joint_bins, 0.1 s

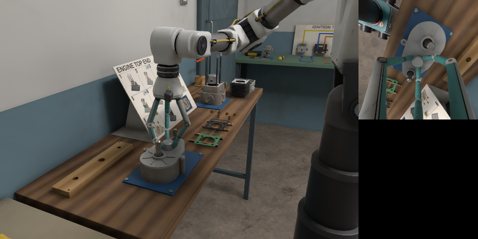R joints 48 37 -78 120 53 -92 85, 442 -75 78, 3 2 -100, 99 -11 3, 27, tips 0 -20 198, 16 10 198, -18 11 198. Torso joints 470. Base. Camera 151 615 451, 32 -87 -37, -94 -34 -1

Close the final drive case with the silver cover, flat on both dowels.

128 127 128 128 128 127 128 18 128 123 130 134 132 132 121 132 133 128 128 128 128
